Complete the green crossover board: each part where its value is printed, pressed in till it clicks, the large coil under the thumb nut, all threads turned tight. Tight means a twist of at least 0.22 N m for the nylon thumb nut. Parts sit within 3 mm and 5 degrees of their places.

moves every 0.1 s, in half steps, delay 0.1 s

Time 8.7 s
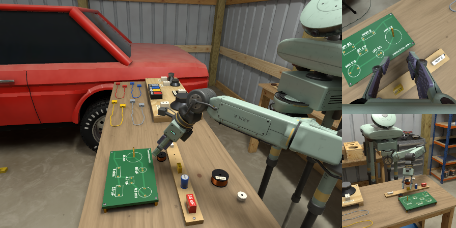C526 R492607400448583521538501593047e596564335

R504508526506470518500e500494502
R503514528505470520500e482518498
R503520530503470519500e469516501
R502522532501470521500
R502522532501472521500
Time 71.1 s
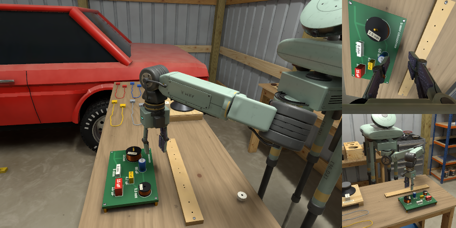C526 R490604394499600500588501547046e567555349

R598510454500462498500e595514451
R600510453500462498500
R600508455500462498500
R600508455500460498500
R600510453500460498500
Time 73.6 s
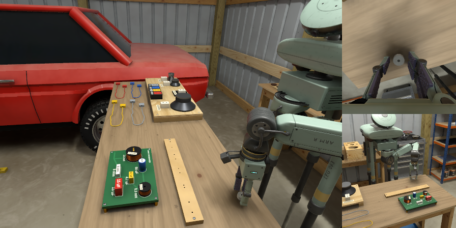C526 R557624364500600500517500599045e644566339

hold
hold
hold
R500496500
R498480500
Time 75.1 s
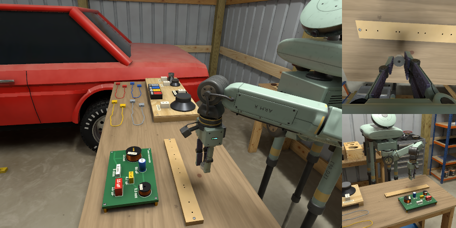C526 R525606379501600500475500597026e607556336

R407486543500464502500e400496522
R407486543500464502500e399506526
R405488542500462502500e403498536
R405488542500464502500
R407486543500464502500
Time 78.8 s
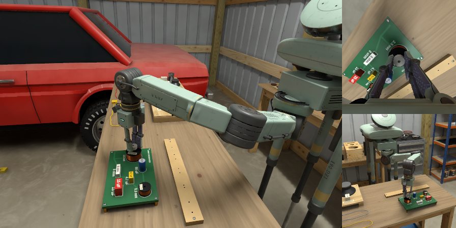C526 R467609405500600500565500576026e545564364

R496502499500610500500
R496502499500608500500
R496502499500610500500
R496502499500610500500
R496502499500608500500e498504501
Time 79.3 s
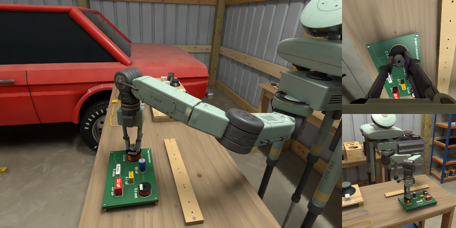C526 R466609405500600500599500485026e544568364

R496502501500612500500e499492504
R496502501500610500500
R496502501500610500500
R498502501500608500500
R498502501500610500500
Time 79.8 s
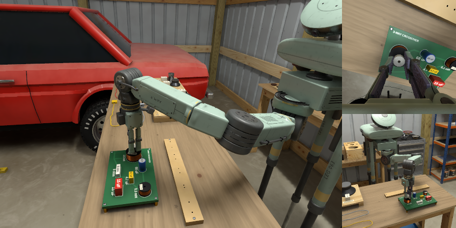C526 R466609405500600500540500408026e544568364

R498502501500602500500
R498502501500566500500
hold
R498502501500504500500
hold
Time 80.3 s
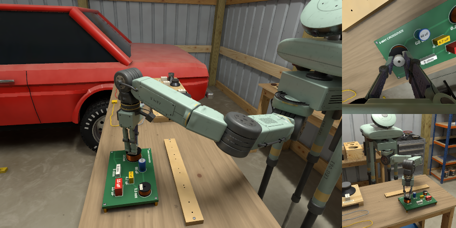C526 R466609405500600500472500404026e543570364

R498502501500500500510
R498502501500498500509
R498502501500490500500
R498500500500452500500
R500498500500412500500
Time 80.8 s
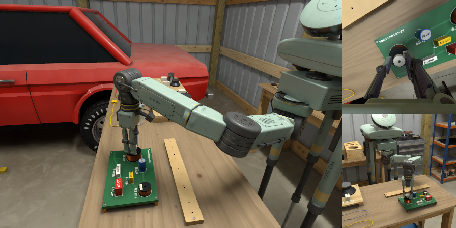C526 R466609405500600500479500402035e543570364

R500500500500394500500
R500500500500392500500
R500500498500392500500
R500500500500390500500
R500500500500392500500
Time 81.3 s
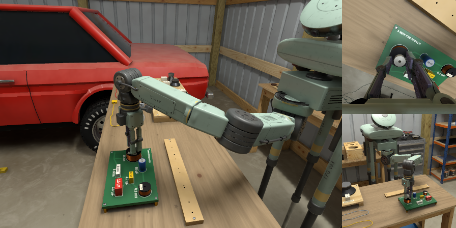C526 R466609405500600500569500428035e544567364

R498500500500390500500
R500500498500390500500
R500500498500390500500
R500500498500390500500
R500500500500392500500
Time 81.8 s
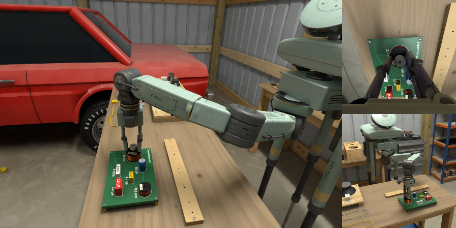C526 R466609405500600500597500523035e545564364

R500500500500392500500
R500500500500394500500
R500500498500392500500
R500498500500390500500
R502500500500390500500
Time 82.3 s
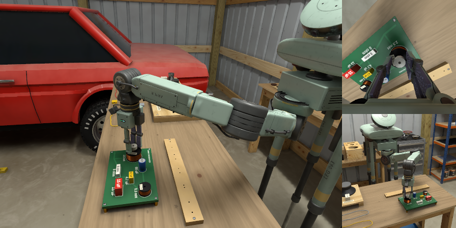C526 R466609405500600500533500595035e546559365

R502500500500390500500
R500500500500390500500e500500500
R500498500500390500500
R500500500500390500500
R502500500500390500500e498502500
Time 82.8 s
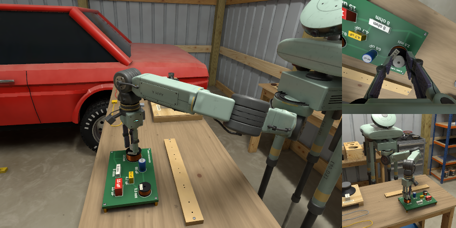C526 R466609405500600500436500577035e547557366

R502500500500392500500
R500502500500392500500e500500500
R500498502500392500500e496508499
R500500502500390500500
R500502500500390500500
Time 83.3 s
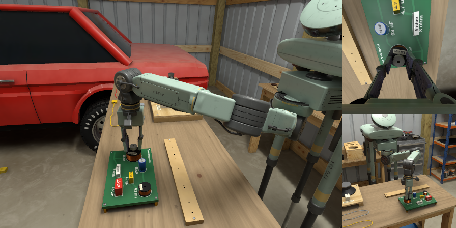C526 R466609405500600500401500486035e547557366

R500500500500398500482
R500498500500438500500
R500500500500486498500
R500500500500544500500
R500500500500588500500
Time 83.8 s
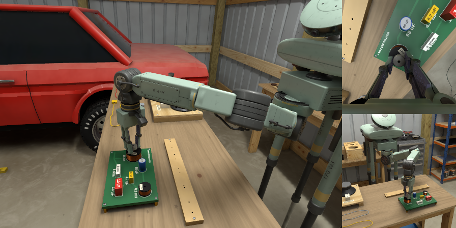C526 R466609405500600500421500439026e548554367

R499500498500606500500
R499500498500610500500e494526492
R499500498500612500500
R499500498500610500500
R497500497500612500500
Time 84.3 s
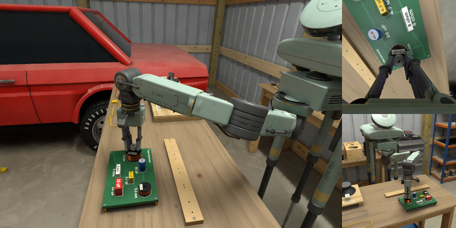C526 R467609405500600500406500533026e546559365

R497500497500612500500
R497500497500610500500
R495500497500608500500
R494500499500612500500
R494502499500610500500
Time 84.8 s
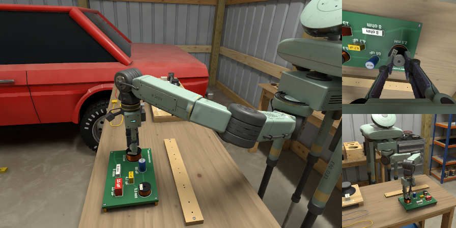C526 R467609405501600500480500598026e545564364

R494502499502610500500
R494502499502610500500
R494502500501610502500
R494502500501610502500
R494502500502608500500
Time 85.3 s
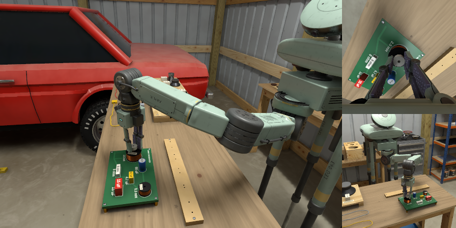C526 R467609405501600500574500568026e544567364

R493502502502612500500e498502501
R495502503502610500500e502494500
R495502503502610500500
R495502503502612500500
R495502503502610500500
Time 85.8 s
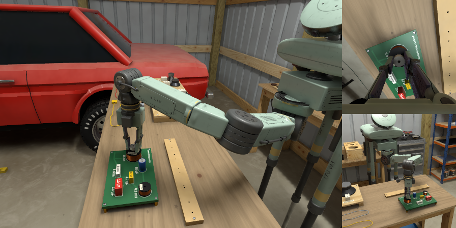C526 R466609405500600499596499472026e544568364

R497502503502612500500
R497502503502610500500e501486502
R497502503502612500500
R499502504500612500500
R500502502500612500500
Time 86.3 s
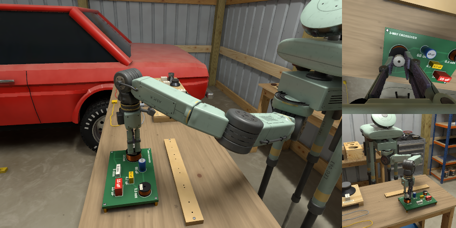C526 R466609405500600500525500403026e544568364

R500502502502602500500
R500502502500564500500
hold
hold
hold
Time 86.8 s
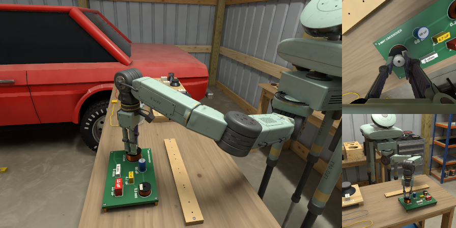C526 R466609405500600500466500406026e544570364

R500502502500498500510
R500500502500490500509
R500500500500452500500
R499500498502412500500
R499500498502392500500
R500500500500388500500
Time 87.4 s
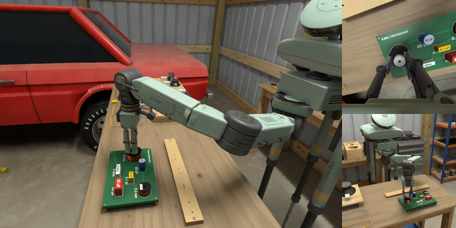C526 R466610405500600500499500400035e544569364

R500498500500392500500
R500500500500390500500
R499500498500388500500
R498500500500388500500
R500500500500390500500
